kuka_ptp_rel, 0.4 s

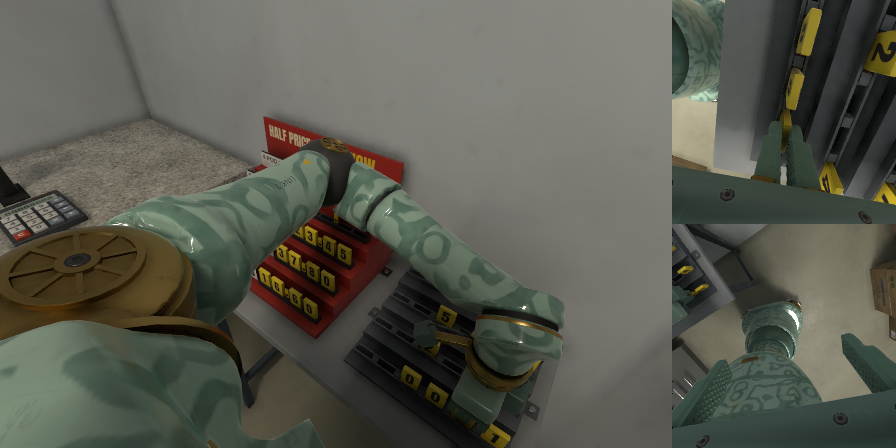R joints 135 41 -80 117 -97 133 -144, 313 -153 427, 0 0 -100, 0 -100 0, 110. L joints 87 38 -102 118 -134 94 -18, 390 136 52, 0 1 -100, 96 29 0, 7. Torso joints 323. Base. Head 56 38. Camera 120 71 551, 44 65 -62, 83 -56 0

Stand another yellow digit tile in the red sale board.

L: PTP_REL {A1 5.47, A2 1.77, A3 2.46, A4 3.43, A5 4.37, A6 4.37, A7 -1.70}
L: GRIP(0.0)
